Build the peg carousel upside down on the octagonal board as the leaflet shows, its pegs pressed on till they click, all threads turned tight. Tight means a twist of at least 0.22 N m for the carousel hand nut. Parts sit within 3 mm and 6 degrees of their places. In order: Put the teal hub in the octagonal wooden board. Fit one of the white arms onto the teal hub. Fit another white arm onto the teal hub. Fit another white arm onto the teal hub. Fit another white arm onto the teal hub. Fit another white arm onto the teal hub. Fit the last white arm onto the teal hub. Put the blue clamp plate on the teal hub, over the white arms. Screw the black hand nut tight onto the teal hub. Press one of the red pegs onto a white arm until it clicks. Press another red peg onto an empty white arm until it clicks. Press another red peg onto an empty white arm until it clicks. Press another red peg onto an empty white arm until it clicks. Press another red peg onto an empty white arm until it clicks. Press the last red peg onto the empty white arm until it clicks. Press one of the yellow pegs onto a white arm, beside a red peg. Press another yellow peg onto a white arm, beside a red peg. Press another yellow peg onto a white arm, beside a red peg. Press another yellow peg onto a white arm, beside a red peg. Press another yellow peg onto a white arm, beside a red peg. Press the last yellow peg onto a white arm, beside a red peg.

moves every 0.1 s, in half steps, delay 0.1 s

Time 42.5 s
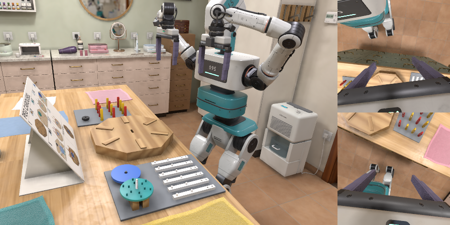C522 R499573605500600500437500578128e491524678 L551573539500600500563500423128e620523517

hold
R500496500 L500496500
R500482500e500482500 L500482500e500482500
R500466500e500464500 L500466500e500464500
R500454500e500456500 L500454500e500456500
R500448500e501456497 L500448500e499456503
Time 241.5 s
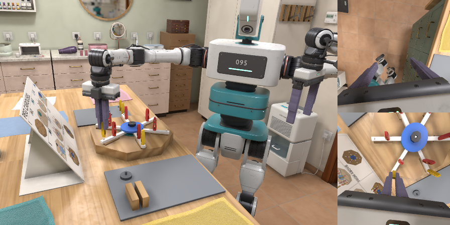C522 R441614479500600500596500472011e463557551 L616587461500600500424500435115e687541471

hold
R499504503
R497510503500502500500
R497514503500504500500
R499514503500508500500
R500512500500518500500
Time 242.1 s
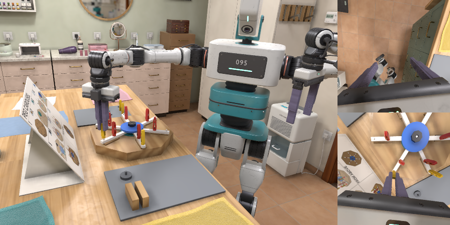C522 R441615480500600500596500471011e463557551 L616587461500600500424500435115e687541471

R500514500500528500500
R500518500500532500500
R500522500500534500500
R498524501502532499500
R498528501502526499500
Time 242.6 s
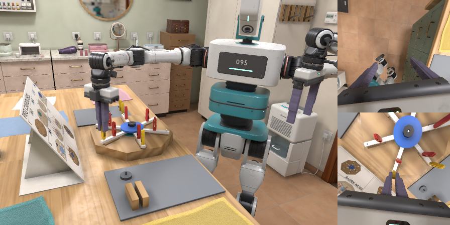C522 R441616480500600499586500449011e463558552 L617587461500600500424500435115e687541471

R499534503503518501500
R499536503503510501500
R500522500504500499500
R503502497503496497500
R505500496502496499500
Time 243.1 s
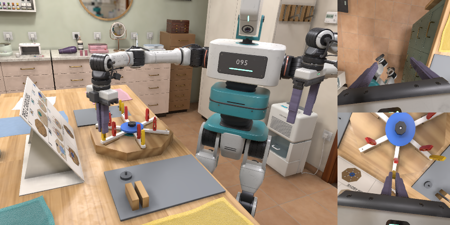C522 R441618480499600499578500438011e463559552 L617587461500600500424500435115e687541471

hold
hold
hold
R506500498499496498500
R509500495499492498500
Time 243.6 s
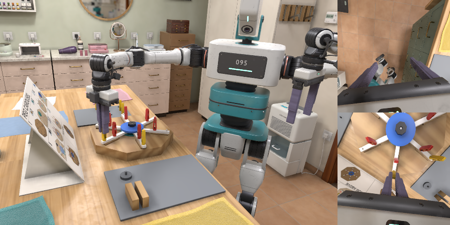C522 R442618479499600500579500439011e463559551 L616587461500600500424500435115e687541471

R512500493500490500500
R512500493500490500500
hold
R506500498
R502500499501502497500
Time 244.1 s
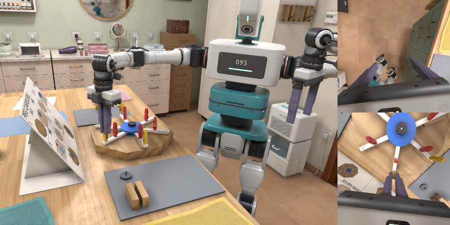C522 R443618478499600500583501445011e463559551 L616587461500600500424500435115e687541471

R499500503501504497500
R496500506499506498500
R492500507500508500500
hold
hold
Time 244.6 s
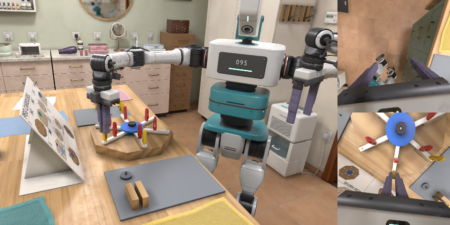C522 R442618479500600500581500441011e463559551 L616587461500600500424500435115e687541471

hold
R503500497500496500500
R509500495500492500500
R512500491500490500500
R512500493500490500500
R511500494
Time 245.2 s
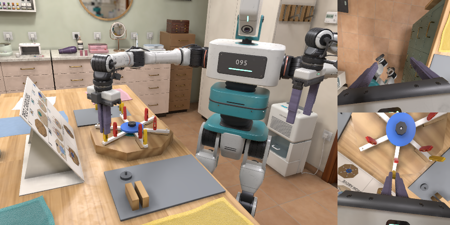C522 R443618478499600500583501445011e463559550 L616587461500600500424500435115e687541471

hold
R500500500499502498500
R495500504499508498500
R492500507499512498500
R490500508500510500500
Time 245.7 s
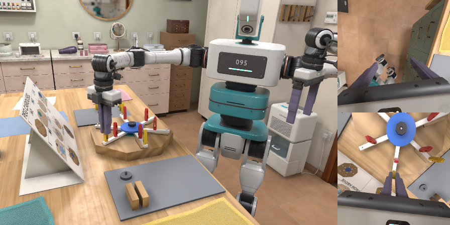C522 R444618478499600500583500445011e463559550 L616587461500600500424500435115e687541471

R493500505500506500500
hold
R498500501
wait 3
R500500500500500500515
hold
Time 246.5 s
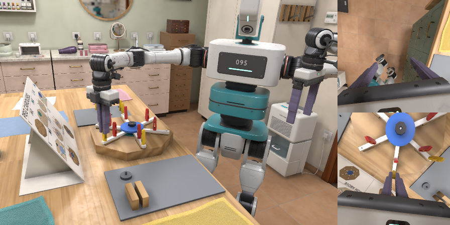C522 R442618479500600500580500441011e463559551 L616587461500600500424500435115e687541471

hold
hold
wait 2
R500492500
R500478500
R500454500
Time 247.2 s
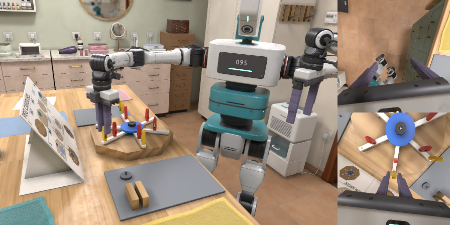C522 R442617479500600500580500441026e463559551 L616587461500600500424500435115e687541471

R501424502
R501424527500496500508
R503450571500490500500
R498480607502482499500
R500498617502472499500
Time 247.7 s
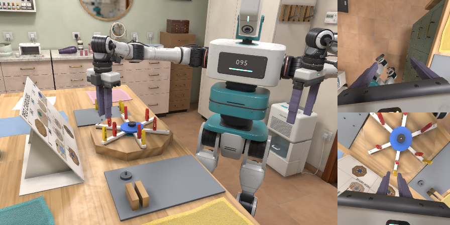C522 R443602486499600499582500443026e461553557 L616587461500600500424500435115e687541471

R503510618502464499500
R503516618501460497500
R503518618501458497500
R503520618501458497500
R503522618502460499500
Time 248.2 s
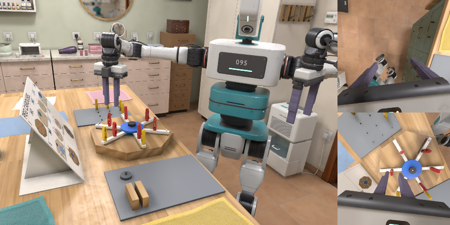C522 R443603518499600499596500473034e457557589 L616587461500600500424500435115e687541471

R503522618502460499500
R503522618501460497500
R502524616501460497500e548506602
R503528614502460499500e556510595 Le497504499
R502530612502460499500e561508591
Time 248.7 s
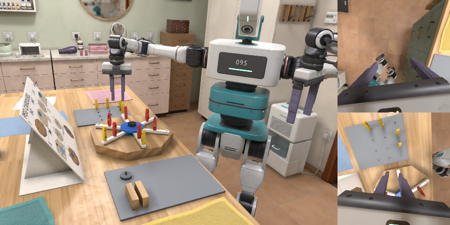C522 R443610550500600499599500511034e467558620 L616587461500600500424500435115e687541471

R501532602502464499500e560504578
R501536585502470499500e553506559 Le502500499
R502534557502480499500
R501528527
R500520511502498499500
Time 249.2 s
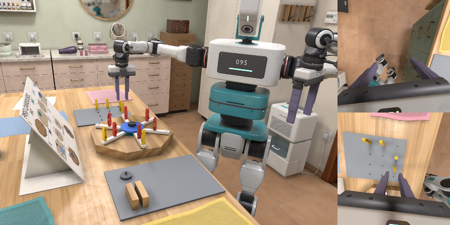C522 R444618574500600500592500539034e482560639 L616587461500600500424500435115e687541470

hold
R500502500500500500500
hold
hold
R498512501
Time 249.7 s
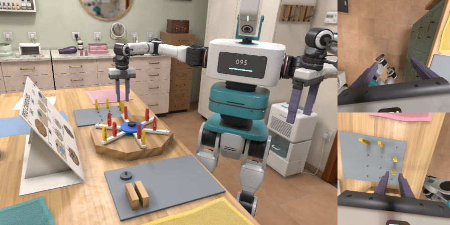C522 R444621575500600500591500540034e483559639 L616587461500600500424500435115e687542470

R497524499
R497532499
R497534499
R500526500
R500516500500500500466
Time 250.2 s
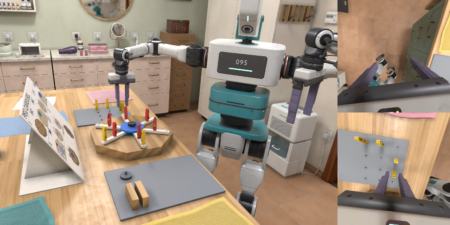C522 R444628575500600500592500540034e483559639 L616587461500600500424500435115e687542470

R500508500
hold
hold
hold
hold
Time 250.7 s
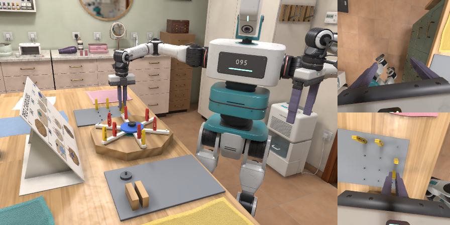C522 R444630575500600500592500540011e483559639 L616587461500600500424500435115e687542470

R500498500
R500486500
R500468500e500506500
R504438494500498500500e497508499
R512414485500494500500
R527406469500488500500
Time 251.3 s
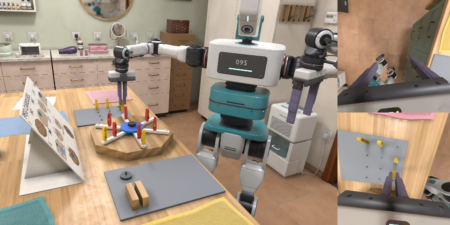C522 R444622575500600500591500541011e483560639 L616587461500600500424500435115e687542470

R544410450502482499500
R558426432502478499500
R569446420501478497500
R574464411499478498500
R575476409499478498500
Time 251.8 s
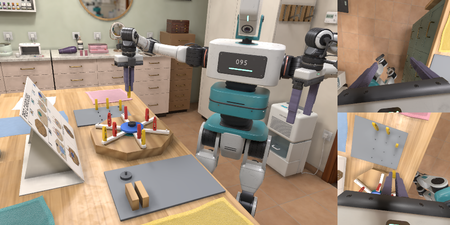C522 R456601560499600500583500555011e473558629 L616587461500600500424500435115e687541470

R576488411499478498500
R577496408499478498500
R577500408499478498500
R579504407499478498500
R577510408497478499500
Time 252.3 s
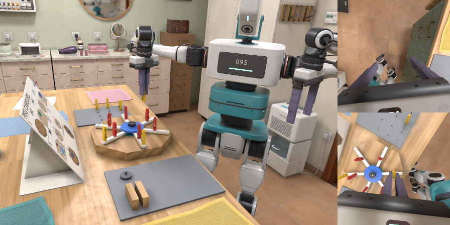C522 R477597535500600501570499571011e460556603 L616587461500600500424500435115e687541470

R575516409497478499500e490494384
R575526413497478499500
R570536417498480501500
R553550436500482500500
R536556457499486498500
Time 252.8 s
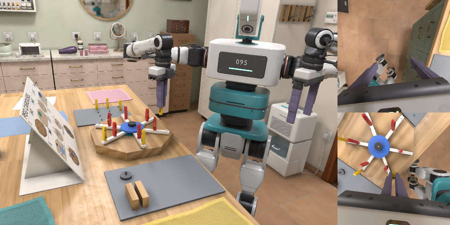C522 R498603511500600501554500584011e458556571 L616587461500600500424500435115e687541470

R516548479497492499500
R504532494
R500516500
hold
hold
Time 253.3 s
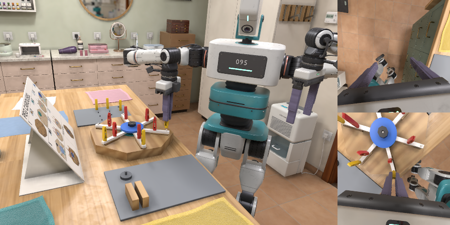C522 R502614505500600500548500588011e459561565 L616587461500600500424500435115e687541470

hold
R501506502500498500500
R503512501
R502514499500496500500
R500514500499492498500
R500514500500482500500
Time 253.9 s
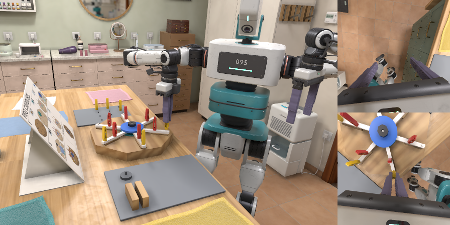C522 R503616506500600500547500588011e459561565 L616587461500600500424500435115e687541470

R500512500500472500500
R500516500500466500500
R498518501502466499500
R498520501502470499500
R498520501500474500500
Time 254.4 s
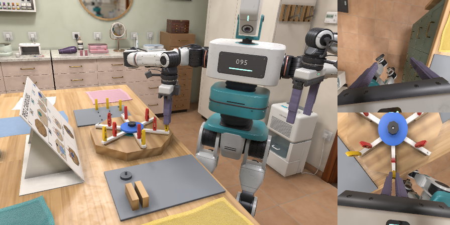C522 R503618505501600500524500597011e459562565 L616587461500600500424500435115e687541470

R498524501500482500500
R498528501500490500500
R498516501502494499500
R498504501
R498500501
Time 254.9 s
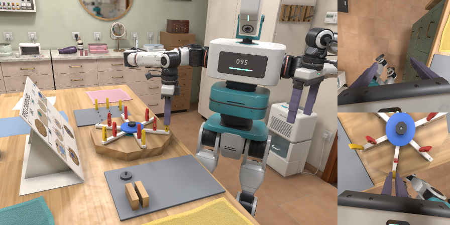C522 R503618505500600500510500599011e459563565 L617587461500600500424500435115e687541470

hold
hold
hold
R498500501500500500515
hold
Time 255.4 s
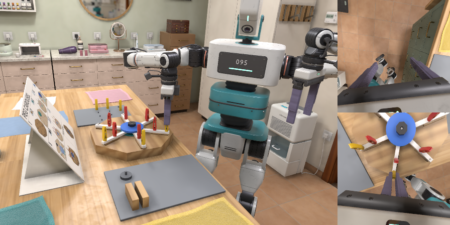C522 R503618505501600500509500600011e459563565 L616587461500600500424500435115e687541470

hold
hold
hold
hold
R502498499
R502486499
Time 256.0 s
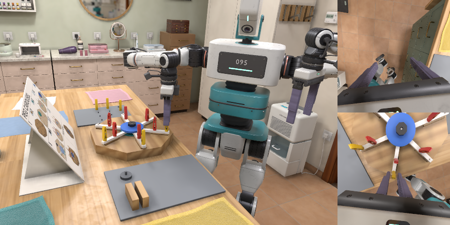C522 R503618506501600500509500600026e458563566 L616587461500600500424500435115e687541470

R500470500
R500442500e499470492
R496420506500502500508
R472430536500506500500
R446458569500512500500
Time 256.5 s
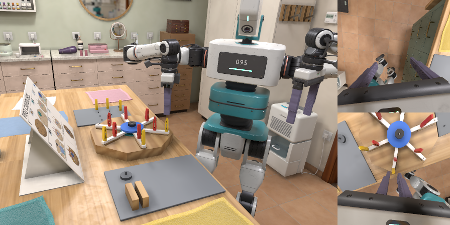C522 R502604507501600500510500599026e459557565 L616587461500600500424500435115e687542470

R431482587500520500500
R428494590503528501500
R428500590503534501500
R428504590502536499500
R429508592500534500500
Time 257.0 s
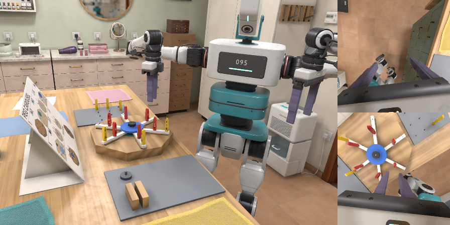C522 R483600530500600500534500594034e458556594 L616587461500600500424500435115e687542470

R429510592501534502500
R428510590503536501500e545504601
R428512590503536501500
R430514589500536500500
R430516589502536499500e556488573
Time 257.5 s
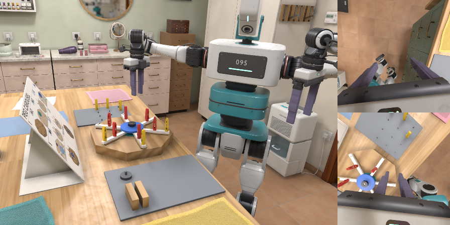C522 R464603555501600499563500578034e470557625 L616587461500600500424500435115e687542471

R428520588503534501500e553482559
R430524587501534502500e549488548
R433532586501536502500e545498541
R437540578501534502500
R450550563501528502500
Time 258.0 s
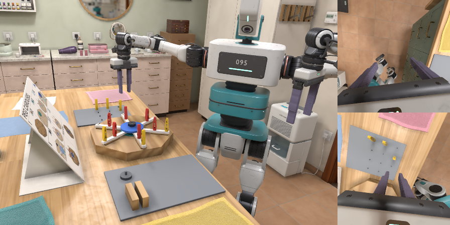C522 R445610579501600499585499552034e485555640 L616587461500600500424500435115e687542470

R464554543503522501500
R482544521503512501500
R494528506501504502500
R500514500
hold
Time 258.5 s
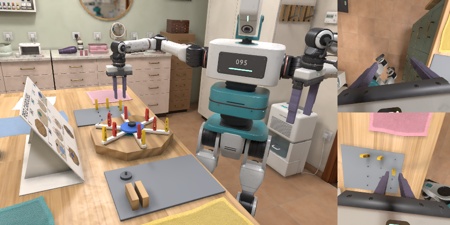C522 R439621587500600500591499540034e488554643 L616587461500600500424500435115e687542470

hold
hold
R500510500
R499524498
R497532499e497510499
R497534499
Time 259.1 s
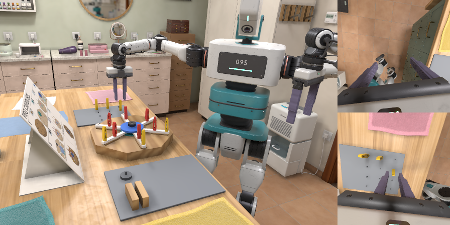C522 R439624587500600500591500540034e488554643 L616587461500600500424500435115e687542470

R500526500
R500516500500500500466
hold
R500502500
hold
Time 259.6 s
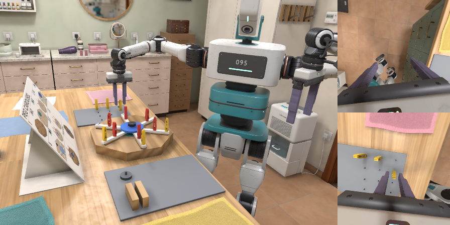C522 R438630587500600500591500541034e488555643 L616587461500600500424500435115e687542470

hold
hold
R500498500
R500484500
R498468494
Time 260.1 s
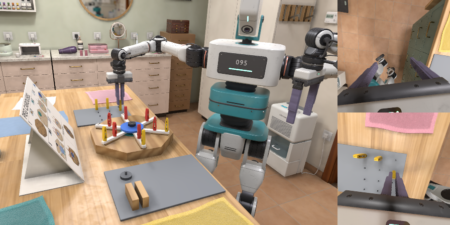C522 R438629587500600500591500541011e488555643 L616587461500600500424500435115e687542470

R494454466500494500500
R490446431500488500500
R485452401500480500500e433510437
R482464385500472500500
R479472378500468500500
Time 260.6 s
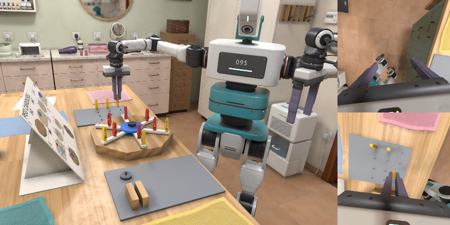C522 R436618573500600500587500548011e479555635 L616587461500600500424500435115e687542470

R481478377500466500500
R480480375500466500500
R480482375499466503500
R480486375499466503500
R482490379498468501500
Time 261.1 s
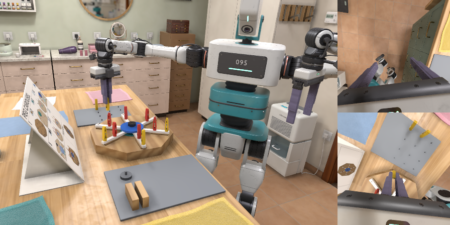C522 R431611540501600501568499573011e461558607 L616587461500600500424500435115e687542470

R484498393498472501500e481502396
R486506414499476503500e491498418
R490516448499486503500e496500453
R494520477
R498514494
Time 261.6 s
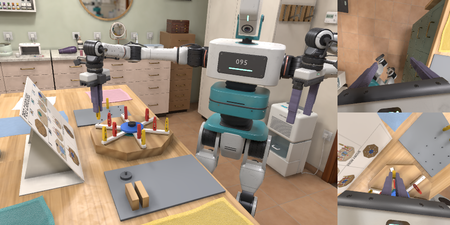C522 R427612514501600501549499587011e457559581 L616587461500600500424500435115e687542470

hold
hold
hold
R501506502
R501512502500498500500
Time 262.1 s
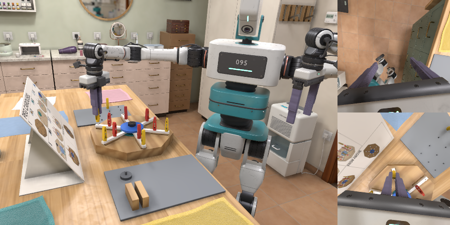C522 R427614514500600500549500587011e457559581 L616587461500600500424500435115e687542470

R503514501498496501500
R500514500498492501500
R500512500500482500500
R500514500502472499500
R500518500502468499500
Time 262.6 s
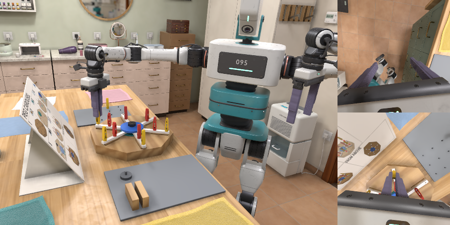C522 R427616514500600499540501592011e457560583 L616587461500600500424500435115e687542470

R500522500502466499500
R498526501502468499500
R498528501501474497500
R498534501501482497500
R499536503502490499500
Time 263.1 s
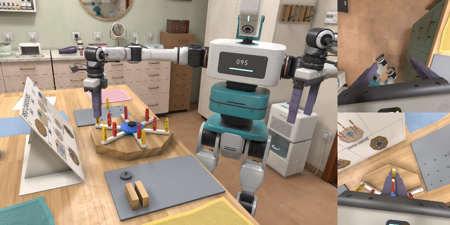C522 R427617514500600499514501599011e457560582 L617587461500600500424500435115e687542470

R499518503
R498504501
R498502501501498497500
hold
hold
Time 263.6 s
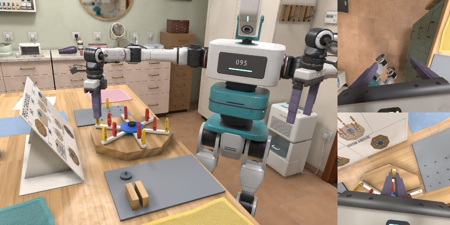C522 R427618514501600500511500599011e457561582 L616587461500600500424500435115e687542470

hold
R501502502500500500515
hold
hold
hold
hold
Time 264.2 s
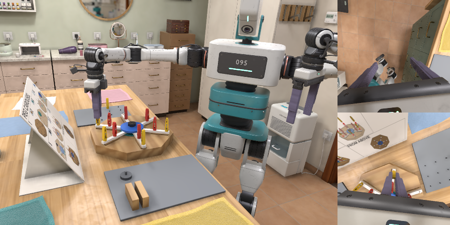C522 R427618514500600499511501599017e457560583 L616587461500600500424500435115e687542470

hold
R499496498
R499486498
R499468498
R500440500
